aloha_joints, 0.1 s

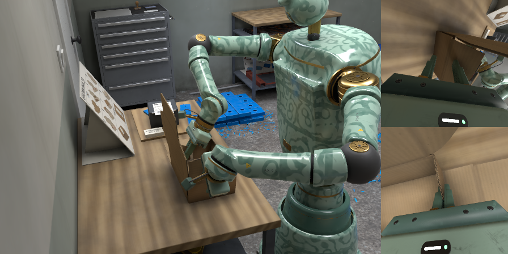R joints 109 15 -121 108 75 -77 130, 527 -46 26, 55 1 -83, 1 -100 0, 2. L joints 87 59 -83 91 146 -78 43, 521 225 99, 1 -69 -72, 0 -72 69, 40. Torso joints 286. Base. Camera 758 1082 736, -20 -87 -46, -97 25 -6
[1.522, 1.035, -1.446, 1.590, 2.543, -1.358, 0.758, 0.36, 1.904, 0.261, -2.109, 1.888, 1.306, -1.349, 2.260, 0.02, 0.286, 0.000, 0.000, 0.000]

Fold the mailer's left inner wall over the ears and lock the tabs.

[1.509, 1.026, -1.458, 1.586, 2.504, -1.348, 0.758, 0.51, 1.897, 0.264, -2.112, 1.891, 1.286, -1.346, 2.268, 0.00, 0.286, 0.000, 0.000, 0.000]
